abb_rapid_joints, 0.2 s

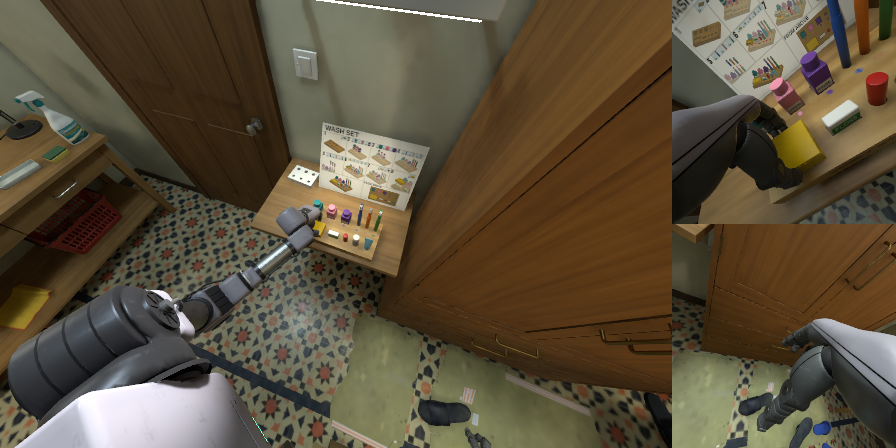R joints -41 21 129 5 -50 17, 270 -329 83, 0 0 -100, 100 0 0, 96, tips 15 -12 123, 26 105 124, 5 106 125, -16 106 122, -40 102 103. L joints -3 20 93 3 -56 29, 465 435 53, 0 0 -100, -92 -39 -1, 52, tips 15 -11 124, 23 -78 125, 5 -78 125, -12 -43 56, -28 -40 51. Torso joints 539. Base. Head 45 60. Camera 207 48 856, 35 36 -86, 71 -70 0
T_ROB_R: MoveAbsJ [-41.2,20.8,128.6,5.5,-49.8,16.9], vmax, fine, tool0;
T_ROB_R: g_MoveTo 96.0;
T_ROB_R: Set_thumb [15.0,-12.1,123.1];
T_ROB_R: Set_index [25.9,105.5,124.4];
T_ROB_R: Set_middle [5.0,106.4,125.3];
T_ROB_R: Set_ring [-16.1,106.2,121.7];
T_ROB_R: Set_little [-39.7,102.0,103.2];
T_ROB_L: MoveAbsJ [-3.4,20.4,93.5,3.0,-56.3,29.5], vmax, fine, tool0;
T_ROB_L: g_MoveTo 52.2;
T_ROB_L: Set_thumb [14.5,-10.9,124.4];
T_ROB_L: Set_index [23.3,-78.0,125.4];
T_ROB_L: Set_middle [5.0,-78.1,124.8];
T_ROB_L: Set_ring [-11.8,-43.3,55.8];
T_ROB_L: Set_little [-27.7,-40.0,50.9];
Set_torso [539.4];
Set_base [0.0,0.0,0.0];
Set_head [45.3,59.9];

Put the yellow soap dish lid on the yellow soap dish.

T_ROB_R: MoveAbsJ [-41.4,21.1,128.8,5.5,-49.8,17.2], vmax, fine, tool0;
T_ROB_R: Set_thumb [15.0,-12.0,123.1];
T_ROB_R: Set_index [25.9,105.4,124.4];
T_ROB_R: Set_ring [-16.1,106.2,121.8];
T_ROB_L: MoveAbsJ [-3.7,20.3,93.4,2.8,-56.1,29.6], vmax, fine, tool0;
T_ROB_L: g_MoveTo 37.7;
T_ROB_L: Set_thumb [18.3,-39.7,119.4];
T_ROB_L: Set_index [22.5,-64.8,123.6];
T_ROB_L: Set_middle [5.0,-65.2,121.9];
T_ROB_L: Set_ring [-11.6,-42.5,55.7];
T_ROB_L: Set_little [-27.5,-40.1,50.8];
